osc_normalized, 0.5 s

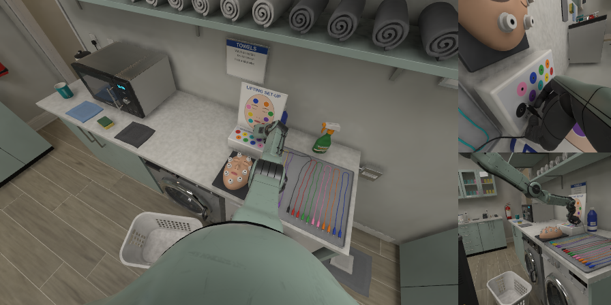R 868 -124 90, 54 -41 -74, 34 91 -25, 9, tips 22 37 129, 24 76 131, 8 52 89, -13 48 80. Base. Camera 104 8 911, 60 7 -80, 11 -99 0

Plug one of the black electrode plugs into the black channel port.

[0.002, -0.002, -0.025, 0.000, 0.000, 0.000, 0.90, 0.000, 0.022, -0.006, 0.003, -0.026, 0.001, 0.000, 0.000, 0.000, 0.000, 0.000, 0.000, 0.000, 0.000, 0.000]
